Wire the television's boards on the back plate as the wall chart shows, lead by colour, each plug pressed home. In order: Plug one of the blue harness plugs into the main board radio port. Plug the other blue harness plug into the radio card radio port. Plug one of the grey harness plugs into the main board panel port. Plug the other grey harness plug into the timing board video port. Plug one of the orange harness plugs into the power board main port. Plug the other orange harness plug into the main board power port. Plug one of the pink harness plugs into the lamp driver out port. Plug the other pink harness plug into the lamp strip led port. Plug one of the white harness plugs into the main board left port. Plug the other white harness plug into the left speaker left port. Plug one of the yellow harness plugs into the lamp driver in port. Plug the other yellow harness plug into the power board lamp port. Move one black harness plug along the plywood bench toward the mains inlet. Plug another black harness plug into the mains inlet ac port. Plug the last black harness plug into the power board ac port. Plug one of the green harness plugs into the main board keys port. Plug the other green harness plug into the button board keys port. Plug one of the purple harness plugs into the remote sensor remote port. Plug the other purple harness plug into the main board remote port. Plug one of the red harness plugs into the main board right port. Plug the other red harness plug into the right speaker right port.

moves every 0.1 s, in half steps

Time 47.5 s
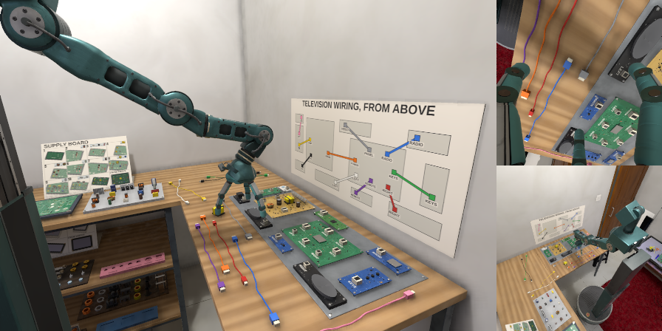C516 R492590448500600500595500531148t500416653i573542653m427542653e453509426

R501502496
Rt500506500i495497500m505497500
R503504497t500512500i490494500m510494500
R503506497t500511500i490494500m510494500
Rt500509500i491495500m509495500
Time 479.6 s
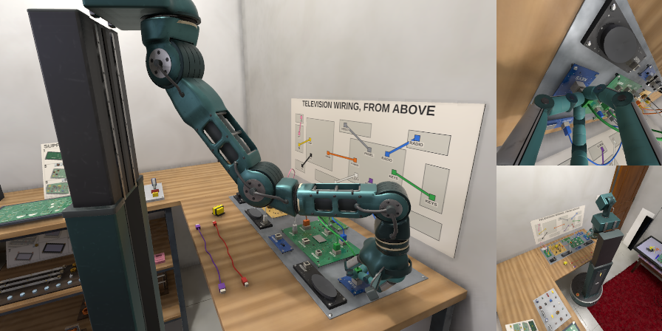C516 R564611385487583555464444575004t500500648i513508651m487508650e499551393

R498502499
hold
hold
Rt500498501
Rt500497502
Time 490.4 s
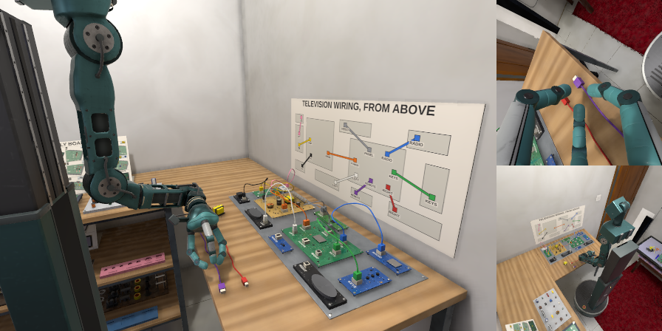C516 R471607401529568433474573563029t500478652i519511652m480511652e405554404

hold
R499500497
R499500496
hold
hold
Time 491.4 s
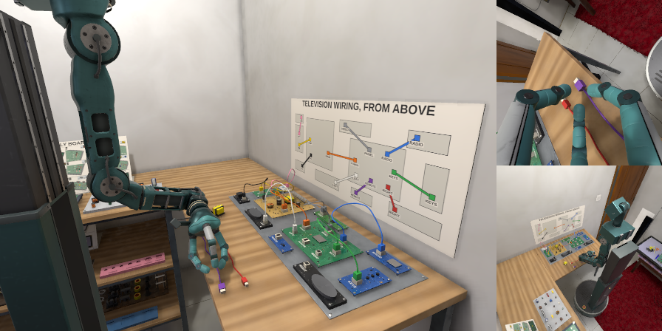C516 R472610398528566430476575561029t500478652i519511652m480511652e407554407

R525524473494502498500
R518518479496502499500
R509510486498500499500
hold
R499500496500500500500
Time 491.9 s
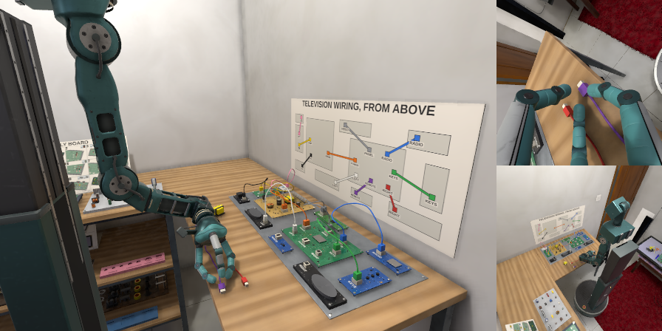C516 R476613395529563428477577559029t500478652i519511652m480511652e411554410

hold
R505504493
R508512484500500500500
R510518474
R508518473
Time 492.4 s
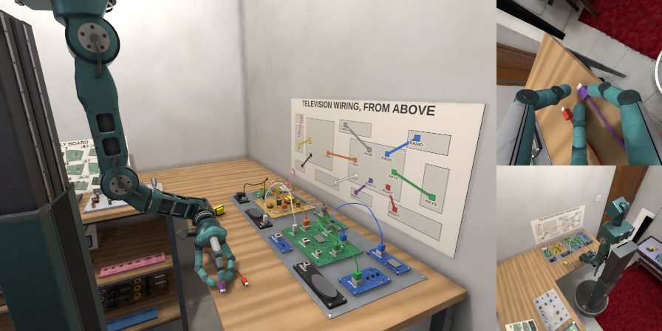C516 R476615393528563428477578559029t500478652i519511652m480511652e411554410

R506514479500500500500
hold
R503504492
hold
hold
Rt500504501i497498501m503498501
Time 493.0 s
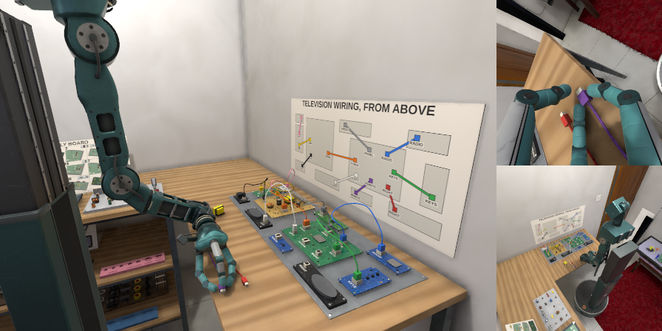C516 R477616391528563427477578558028t500478652i519511652m481511652e412554410

hold
Rt500504500i496498500m504498500
Rt500506500i495497500m505497500
Rt500506500i495497500m505497500
Rt500505500i499500500m501500500
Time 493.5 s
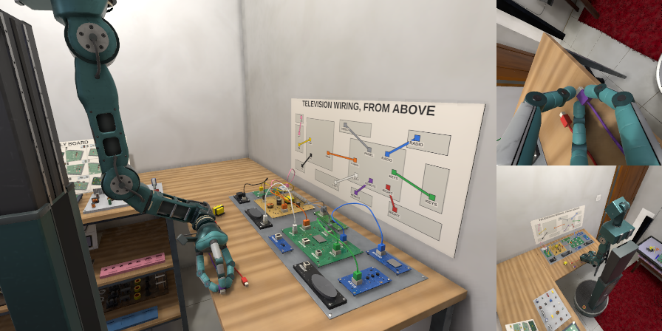C516 R477616391528563427477578559016t500486653i515509654m485509654e412554410

Rt500506500i500500499m500500499
Rt500506500
Rt500505500
Rt500502499i498499499m502499499
Rt500506496i489494495m511493495
Rt500515490i477487486m523487486
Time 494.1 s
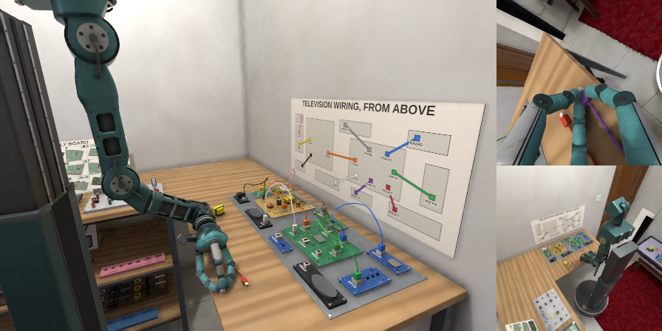C516 R477616391528563427477578558010t500494651i515509652m485509653e412554410

Rt500523483i467481474m533481474
Rt500520485i466480471m534480471
Rt500515489i466480471
Rt500513491m534481471
Ri465481471m535481471
Ri465481471m535481471
Ri465481470m535481470
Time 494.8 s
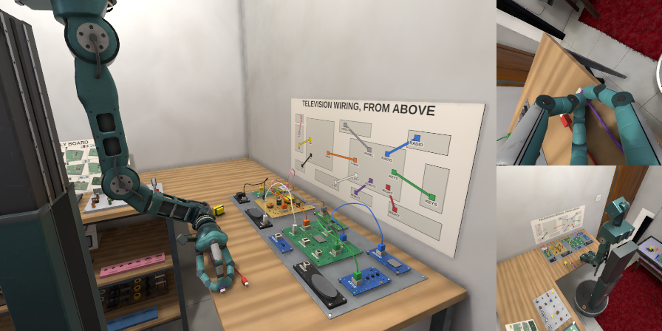C516 R477616391528563427477578558006t500502646i513508652m487508652e412554410

Rt500489506
Rt500484509
Rt500479510
Rt500483507i466480471
Rt500503499
